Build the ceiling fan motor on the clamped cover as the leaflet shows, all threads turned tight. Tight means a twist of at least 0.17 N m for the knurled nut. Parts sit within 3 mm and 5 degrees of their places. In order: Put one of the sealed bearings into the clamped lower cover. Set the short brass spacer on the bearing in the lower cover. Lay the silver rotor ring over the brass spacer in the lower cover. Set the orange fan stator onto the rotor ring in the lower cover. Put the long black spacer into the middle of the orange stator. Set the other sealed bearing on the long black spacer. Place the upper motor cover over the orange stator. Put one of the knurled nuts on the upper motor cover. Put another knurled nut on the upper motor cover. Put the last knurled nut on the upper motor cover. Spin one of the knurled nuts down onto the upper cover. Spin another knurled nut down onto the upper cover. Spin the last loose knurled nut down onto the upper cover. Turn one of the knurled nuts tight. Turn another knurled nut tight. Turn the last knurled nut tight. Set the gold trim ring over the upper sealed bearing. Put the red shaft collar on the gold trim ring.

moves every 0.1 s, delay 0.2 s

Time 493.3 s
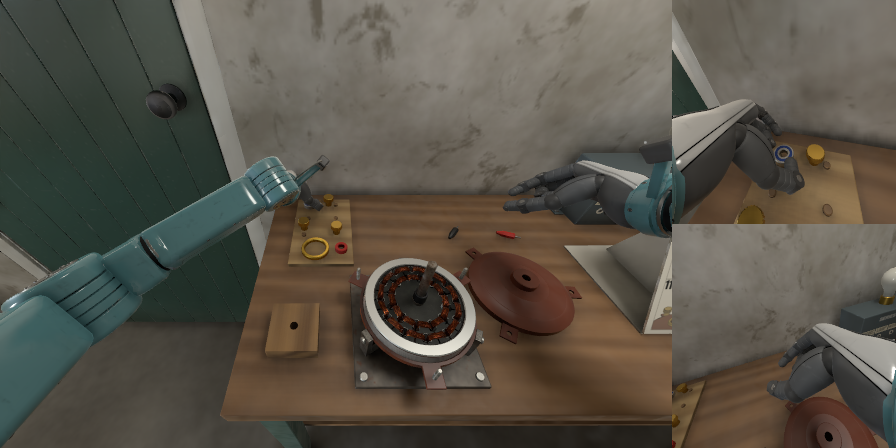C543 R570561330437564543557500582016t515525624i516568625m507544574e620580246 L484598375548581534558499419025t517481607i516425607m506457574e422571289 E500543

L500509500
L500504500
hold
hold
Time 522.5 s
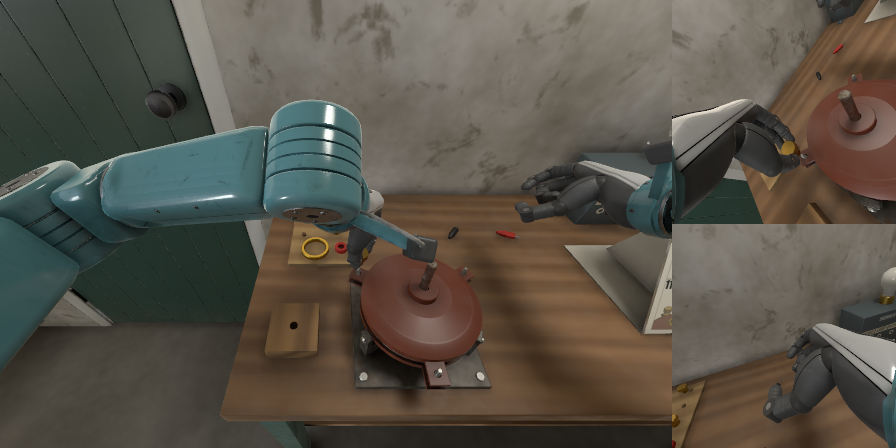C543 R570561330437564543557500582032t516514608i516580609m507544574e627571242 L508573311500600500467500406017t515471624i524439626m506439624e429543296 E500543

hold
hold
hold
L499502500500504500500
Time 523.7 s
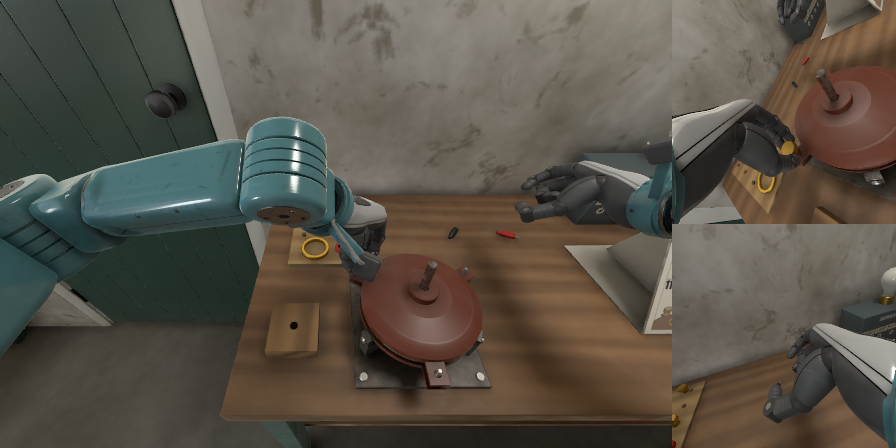C543 R570561330437564543557500582032t516514608i516580609m507544574e627572242 L508577311501600500437500422017t515471624i524439626m506439625e421547295 E500543

hold
L500501500500513500500
L500502500500527500500
L500502500500533500500
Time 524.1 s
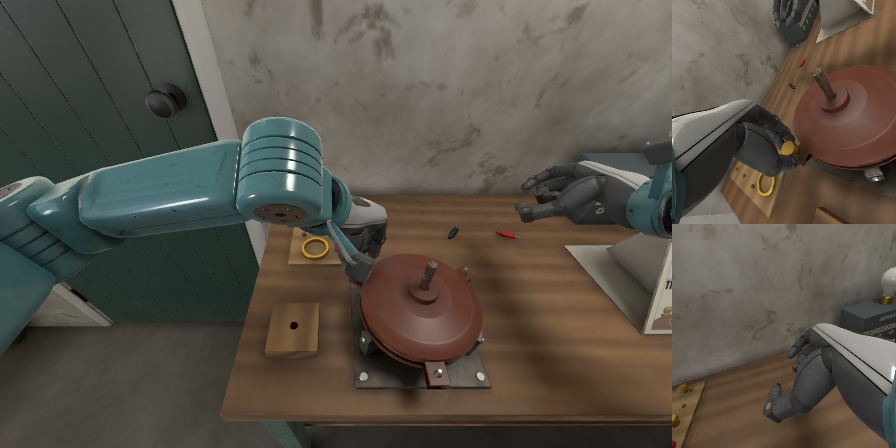C543 R570561330437564544557500582032t516514608i516580609m507544574e626572242 L508578311501600500435500424017t514471624i524439626m506439625e421547294 E500543

L500502500500533500500
L500501500500534500500
L500501500500534499500
L500500500500534499500
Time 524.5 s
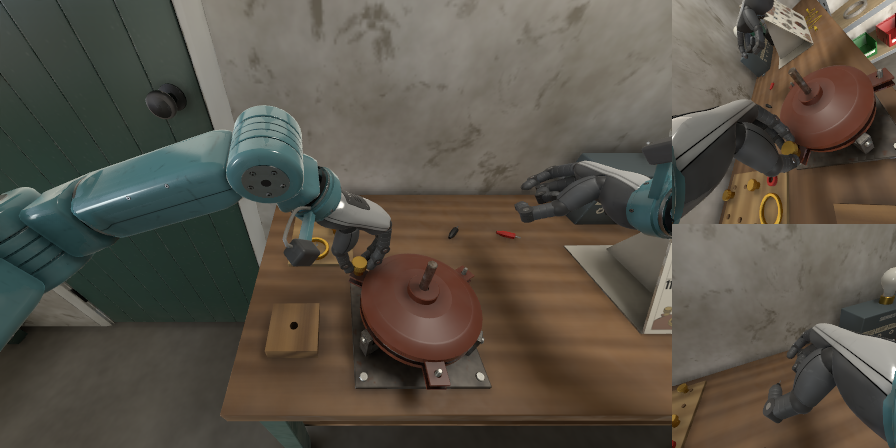C543 R570561330437564543557500582032t516514608i516580609m507544574e626572242 L508579311500600499405500467017t515471624i524438626m506439625e417550293 E500543

L500500500501534500500
L500500500501534500500
L500500499501531500500e518498505
L500500499500520500500
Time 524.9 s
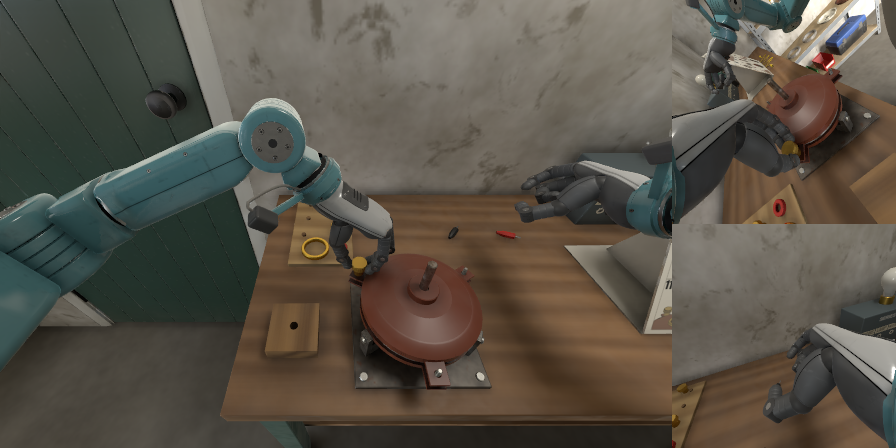C543 R570561330437564544557500582032t516514608i516580609m507544574e626572242 L508579311500600499401501516017t515471624i524438626m506439625e422553294 E500543

hold
hold
hold
Rt500500501i500501502m499500501
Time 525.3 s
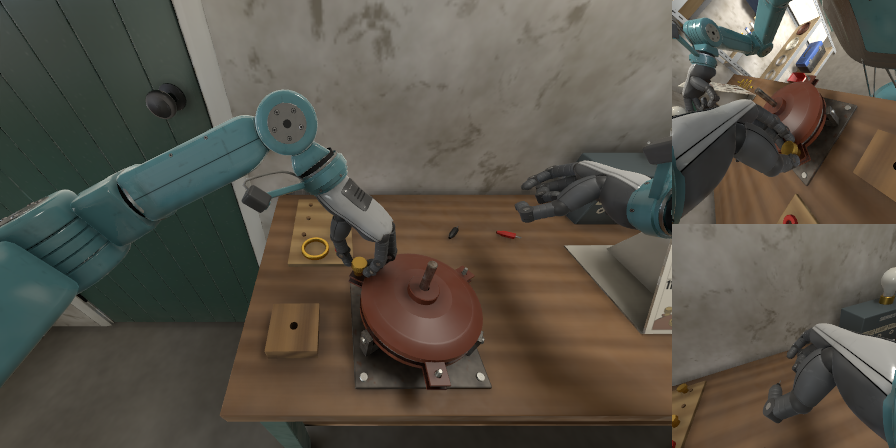C543 R570561330437564544557500582032t516514608i516580609m507544574e627571242 L508579311500600499406501533017t515471624i524439626m506439625e425552295 E500543

Rt501496507i501506509m499500512
Rt502487514i504516515m498510532
Rt499479514i504523512m499538547
Rt496479508i505518506m501559538
Rt500487502i506508501m502545519
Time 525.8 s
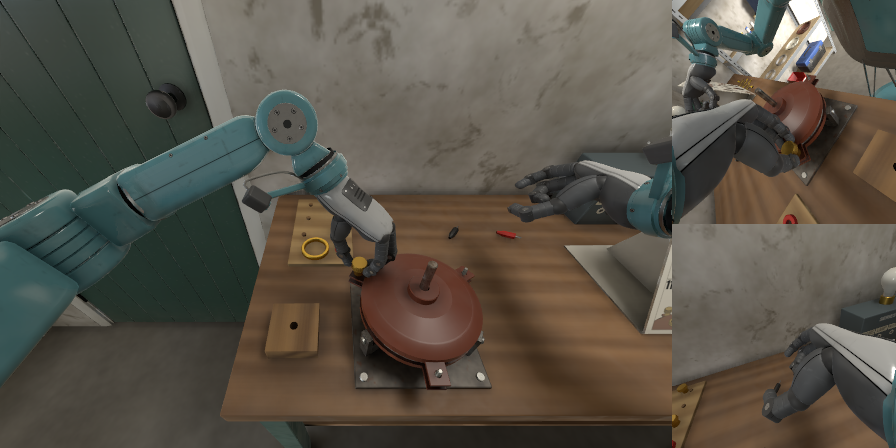C543 R570561330437564543557500582048t518506619i517592622m505547597e627571242 L508579311500600499406501533017t515471624i524439626m506439625e425552295 E500543

Rt500494499i504502500m502526502
Rm501512499
hold
hold
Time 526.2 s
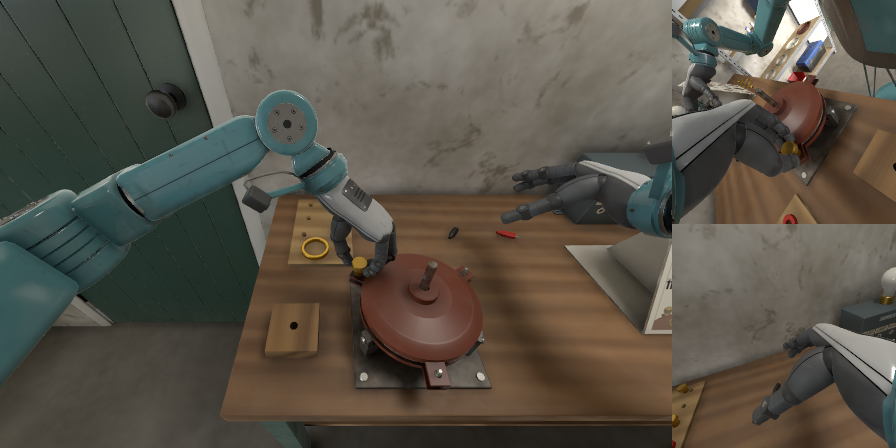C543 R570561330437564543557500582096t516489623i523606624m506602625e627571242 L508579311500600499406501533017t515471624i524439626m506439625e425552295 E500543

R492503503501495497500t499505501i500498501m500499500 L500499500t502487496m500506497
R483506506502489494500t499510501i500493501m500492500 Lt501494499i500504499m500503499
R479507508503485492500t500515501i500488501m500488500 Lt500501500i500499500m500499500
R478507508503484491500t500513500i501488500m500488500 L500497500
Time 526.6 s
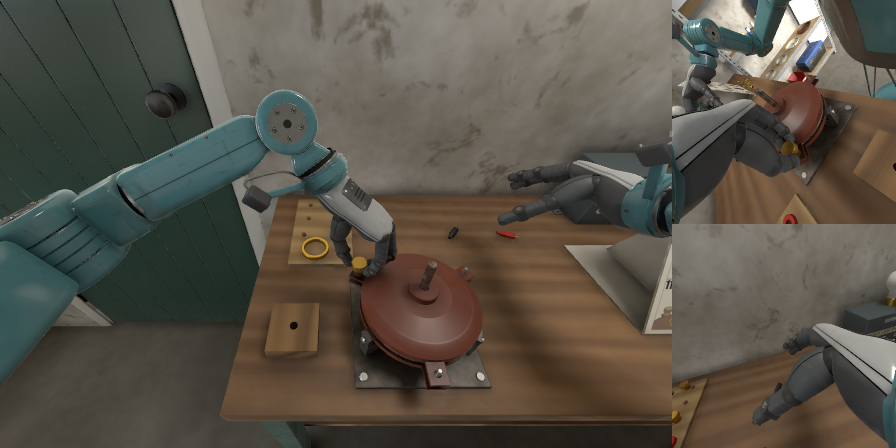C543 R567563331436566540550497586095t515493624i523602625m507603625e626572244 L508579311500600499406500533017t515471624i524439626m506439625e425552295 E500543

R477507508503484491500t500511500i501489500m500488500 L500488500t500501500i499498500m500498500
R477507507503484491500t500512500i500489500m500488500 L499479500t500502500i500498500m500498500
R477507507503484491500t500514500i500488500m500488500 L493477502499495498500t500504500i500496500m500496500
R477508508503485491500t500512500i500489500m500488500 L486480504497489496500t500506500i500492500m500492500
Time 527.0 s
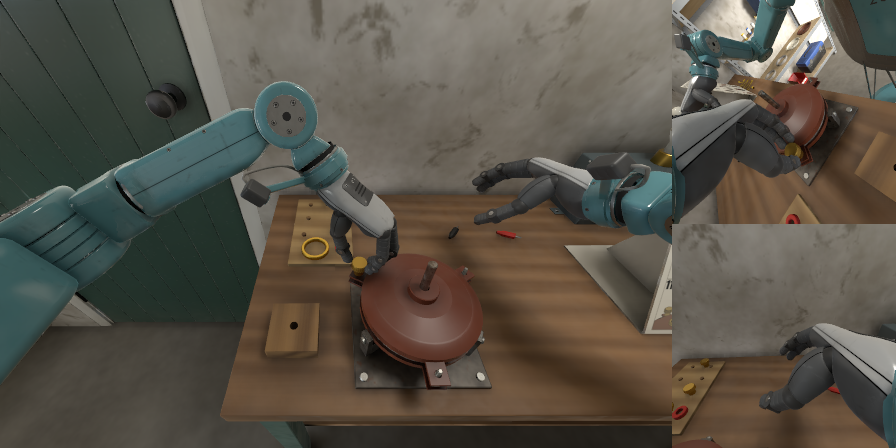C543 R557566333438573528528487595063t515509625i524587626m507587625e623573250 L508574311500600499406501533021t515473624i523436626m506437626e425549295 E500543

R476508508503485492500t500509500i500488500m500488500 L481485505495485494500t500504500
R477507508503484492500t500501500i500498500m500498500 L479490505495484494500
R477507508503484491500t501510498i499495499m500495499 L479492505495483493500t501500500
R477508508503485491500t500502500i500497500m500497500 L479493505495483493500
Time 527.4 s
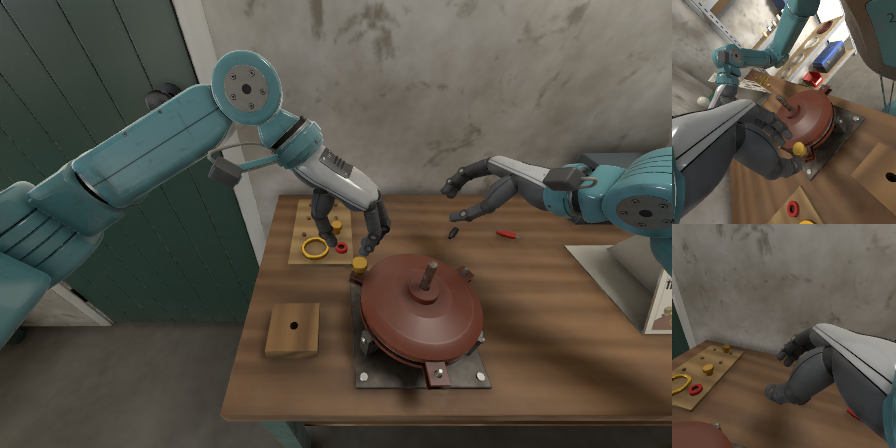C543 R547569336442580517503481598039t515521625i524574626m507574625e618574258 L502567312508600495401509514034t514478624i523429626m506429626e416549293 E500543

R476508508502485491500t500506499i500494499m500495499 L478494505495483494500e470503486
R477507508502484491500t499497500i500499500m500499500 L479494505495483494500e471501485
R476507507503484492500t500498500 L479494505494483493500
R477508507503485492500 L479495505494483493500
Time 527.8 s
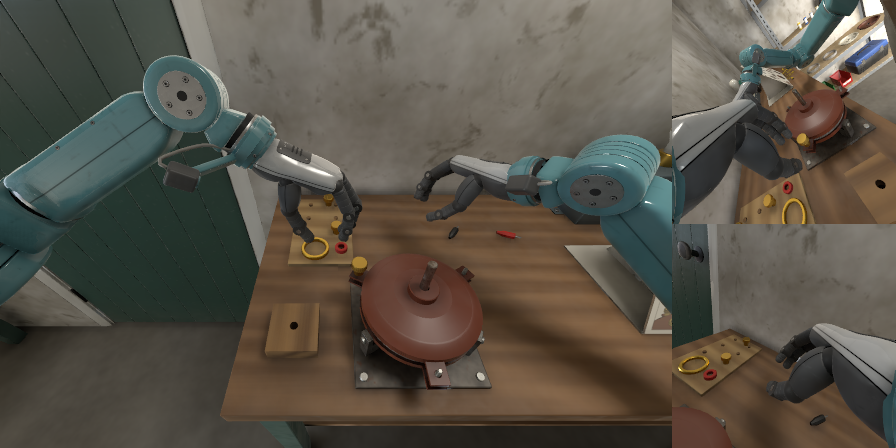C543 R538573339450587508478479595030t515525624i524570625m507571625e612574267 L493564314520598491402519488034t515478624i523428626m506429626e403551287 E500543

R477508508503485491500 L478496505495484494500
R476507508503484491500 L479496505495484494500
R476507507503484491500 L479497504495483493500
R476508507503485491500 L479497504495483493500
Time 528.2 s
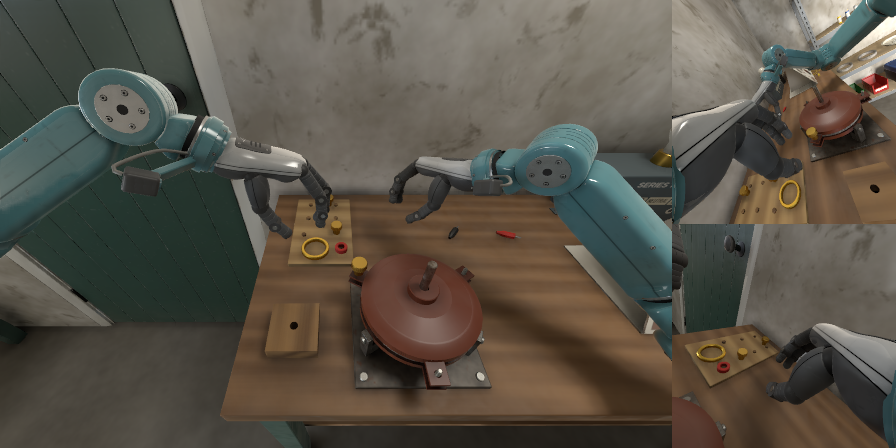C543 R528577342461592502455479587034t515523624i523571625m507572625e604573276 L485562316531594490411526463034t515478624i523428626m506429626e392553279 E500543

R476508507503485492500 L479498504495483494500
R476508507503484492500 L479499505495483494500
R476508507503484491500 L479500505495483494500
R476508507503485491500 L479500504495483493500
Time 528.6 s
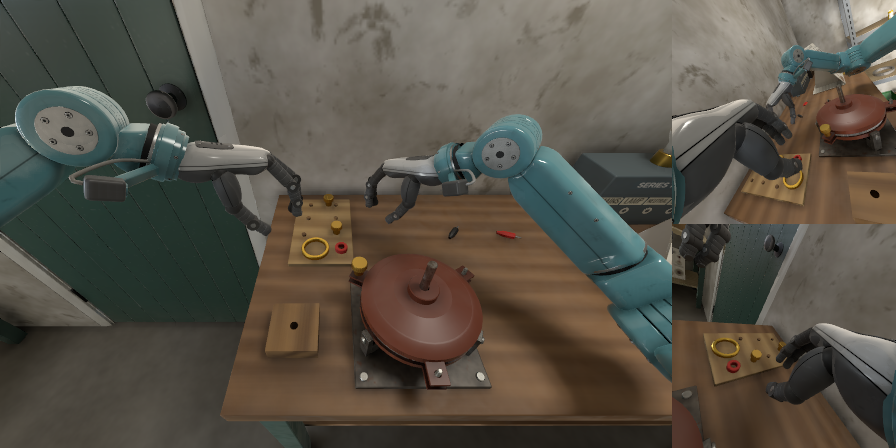C543 R518580345472596498434483573034t515523624i523571625m507572625e594570284 L476561318543590493426530440034t515478624i523428626m506429626e383554270 E500543

R476508507503485491500 L479500504495483493500
R476508507503484491500 L479501504495484494500
R476508507503484491500 L479501504495484494500
R476508506503485492500 L479501504495483494500
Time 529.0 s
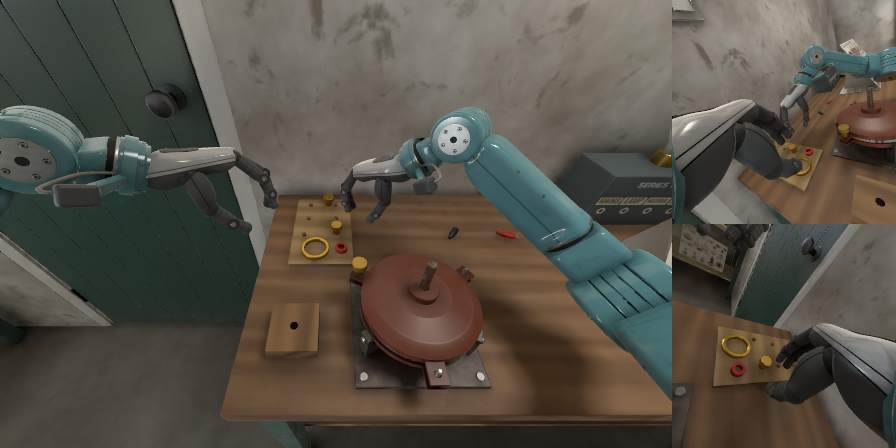C543 R509584348486599497417490555034t515523624i523571625m507572625e583566290 L468561320552585498446532422034t515478624i523428626m506429626e376553260 E500543

R477507506503486492500 L479501504495483493500
R480507506503487493500 L480501504495483493500
R488504504502492495500 L480501503495483494500
L480500503494483494500
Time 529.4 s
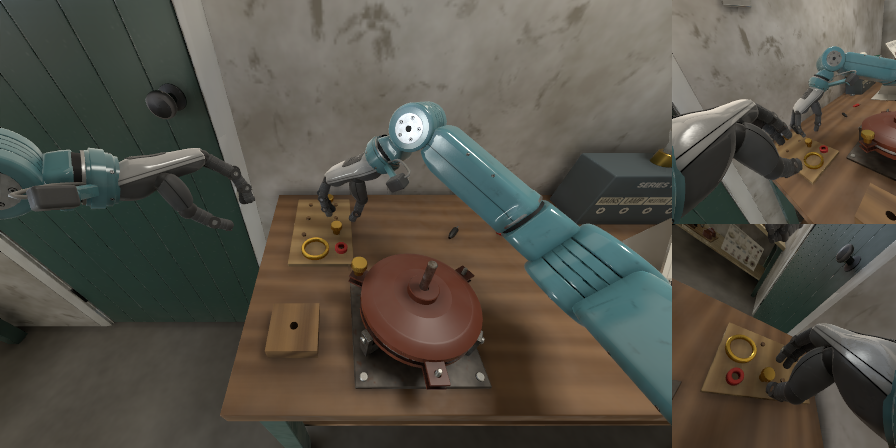C543 R500587350498600500407498536034t515523624i523571625m507572625e570561295 L459561322560580506470530409034t515478624i523428626m506429626e371551250 E500543

R500499500500500500500 L480500504494483493500
L480501504495483493500
L479501504495483494500
L480501503495483494500
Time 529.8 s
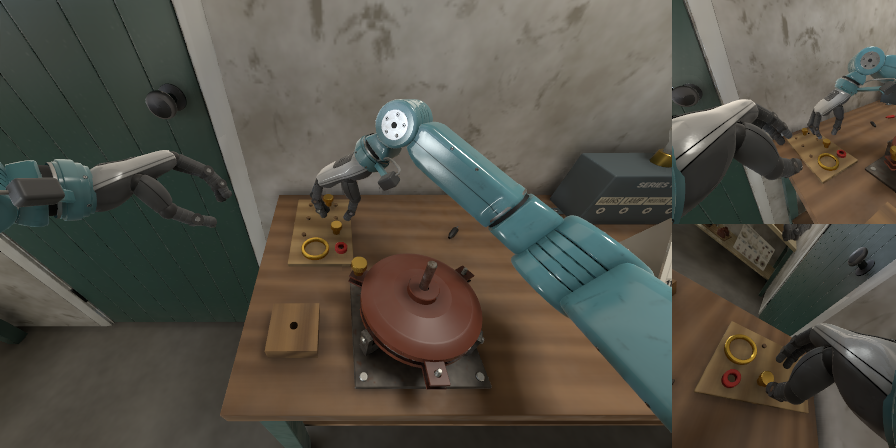C543 R499587351500600500406500533034t515523624i523571625m507572625e568560295 L451561324565574516496524403034t515478624i523428626m506429626e368548243 E500543

L480501503495483494500
L480501503495483493500
L480500504495483493500
L480500504495483494500
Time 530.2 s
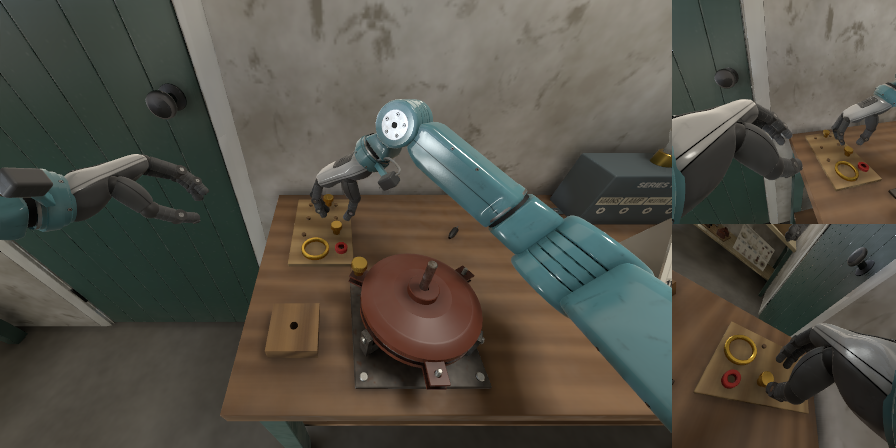C543 R499587351500600500406500533034t515523624i523571625m507572625e568561295 L443561325566571525519517403034t515478624i523428626m506429626e366546238 E500543

L481501504494483494500
L481501503494483493500
L481500503495483494500
L483500503496485495500
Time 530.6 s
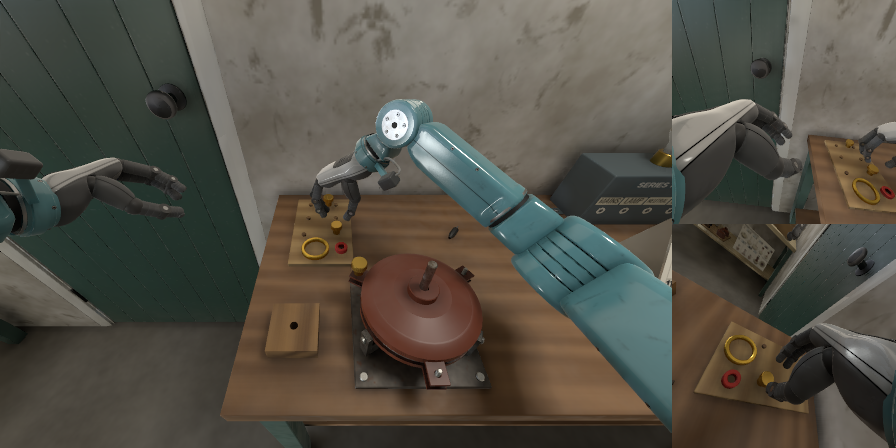C543 R499587351500600500406500534034t515523624i523571625m507572625e569561295 L435561327565567536543507410034t515478624i523428626m506429626e365544234 E500543

L490500502498491497500
L497501501499497499500
hold
hold
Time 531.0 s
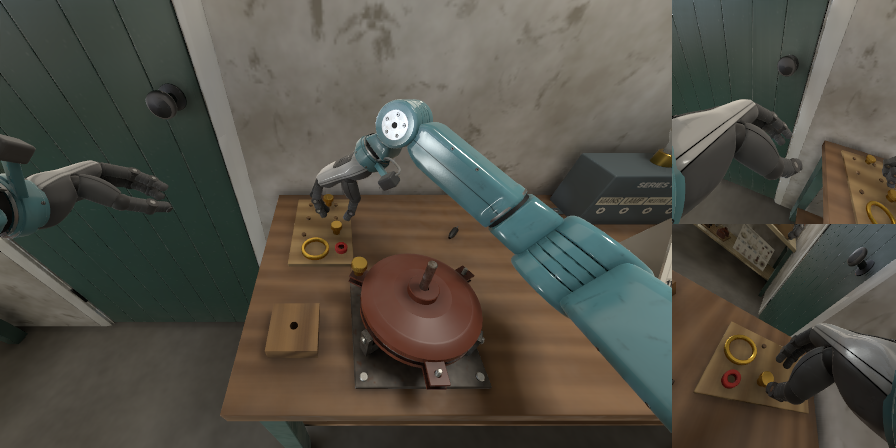C543 R499587351500600500406500534034t515523624i523571625m507572625e569561295 L429561328562564545558500419034t515478624i523428626m506429626e365543233 E500543

hold
R500509500
R500517500
R500520500
R500517500
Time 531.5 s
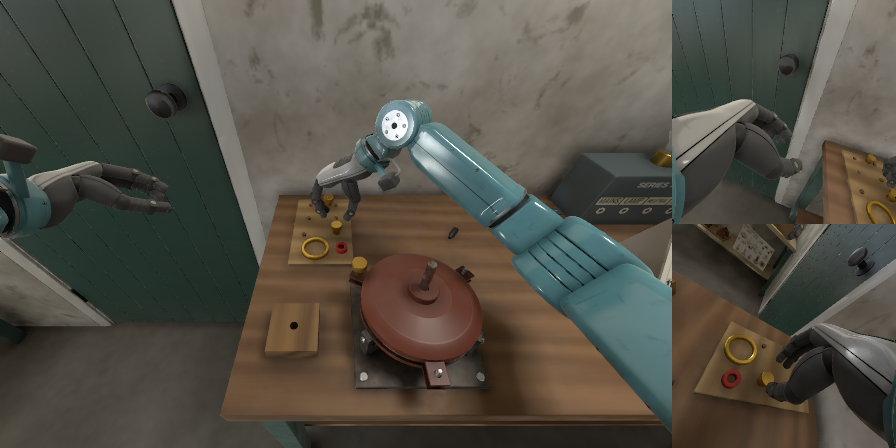C543 R499588351500600500406500534034t515523624i523571625m507572625e569561295 L429561328562564544558500419034t515478624i523428626m506429626e365543234 E500543

R500511500
hold
hold
hold
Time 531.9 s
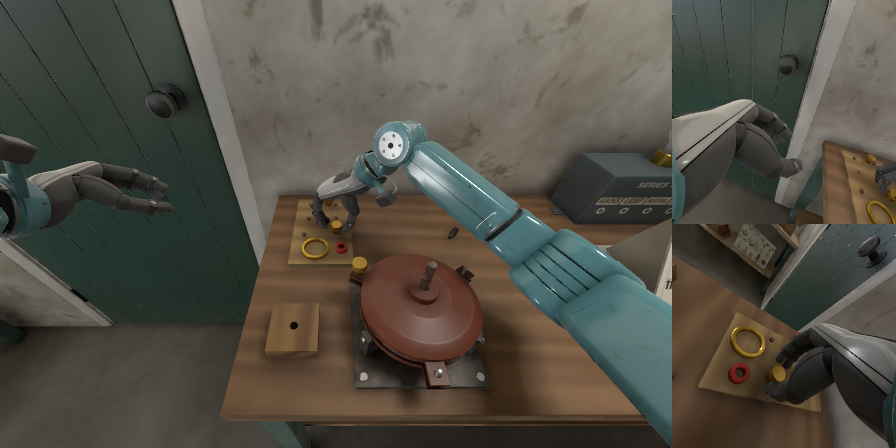C543 R499595350500600500406500534034t515523624i523571625m507572625e569565294 L429561328562564544558500419034t515478624i523428626m506429626e365543233 E500543

Rt500504500i500496500m500496500
hold
Ri500496500m500496500
Rt500503500i500496500m500496500
Rt500503500i500496500m500496500
Ri500496500m500496500
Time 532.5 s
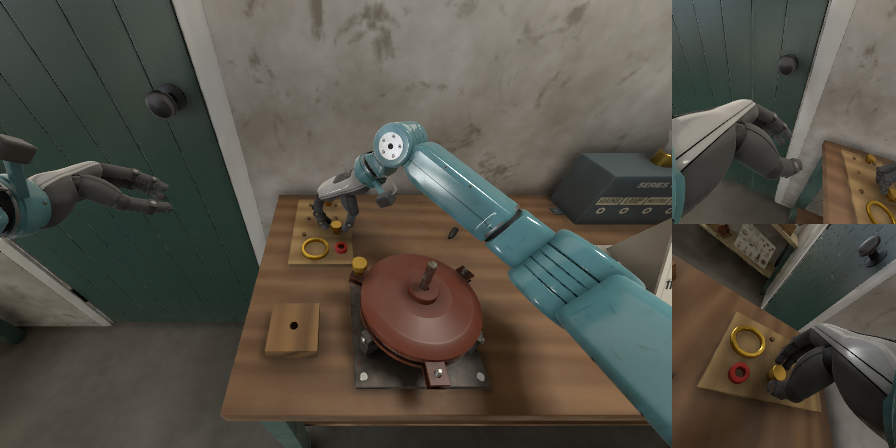C543 R499595351500600500406500534026t516526624i523567625m507568625e569565294 L429561328562564544558500419034t515478624i523428626m506429626e365543233 E500543

Rt500503500i500496500m500496500
Rt500498500i500501500m500496500
Ri500501500m500496500
Rt500503500i500498500m500499500
